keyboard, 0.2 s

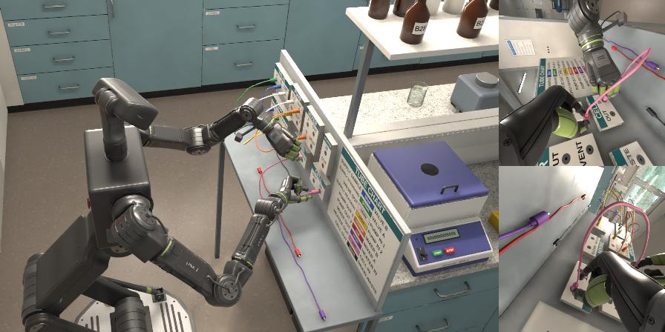R 288 1260 1323, 93 26 28, -29 0 96, 9, tips 15 30 124, 15 64 126, 7 43 70, -10 40 63, -22 40 56. L 244 1151 1389, 73 64 22, -29 0 96, 1, tips 15 -35 125, 16 -58 125, 7 -45 63, -10 -42 56, -22 -42 51. Base. Camera 1373, 5 66 75, 100 -7 0

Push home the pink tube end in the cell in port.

R> x1 ring 0 0 1 little 0 0 1 L> x1
